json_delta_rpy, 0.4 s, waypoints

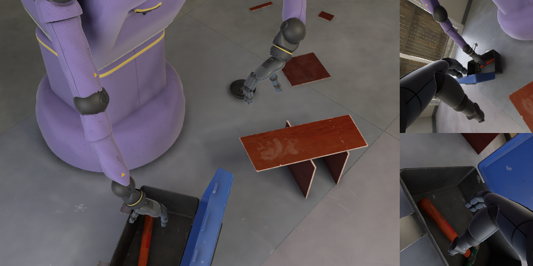R 504 -283 125, -3 -24 -97, 66 73 -20, 83, tips 17 -11 104, 26 92 107, 7 92 107. L 615 115 493, 32 -16 -93, 38 93 -2, 83, tips 17 11 104, 26 -92 107, 7 -92 107. Camera 1210 -840 1622, -43 48 -76, 74 68 2

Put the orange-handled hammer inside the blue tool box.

{"right": {"position": {"x": -0.2, "y": -0.7, "z": 15.0}, "rotation": {"roll": 0.0, "pitch": 0.2, "yaw": 0.0}, "thumb": {"thumb_x": 0.1, "thumb_y": -0.1, "thumb_z": 0.0}, "index": {"index_x": 0.0, "index_y": -0.8, "index_z": 0.0}, "middle": {"middle_x": 0.0, "middle_y": 0.8, "middle_z": 0.1}}, "left": {"position": {"x": 0.1, "y": -0.2, "z": -0.1}, "thumb": {"thumb_x": 0.1, "thumb_y": 0.2, "thumb_z": 0.4}, "index": {"index_x": 0.0, "index_y": 0.1, "index_z": -0.1}, "middle": {"middle_x": 0.0, "middle_y": 0.0, "middle_z": 0.2}}}
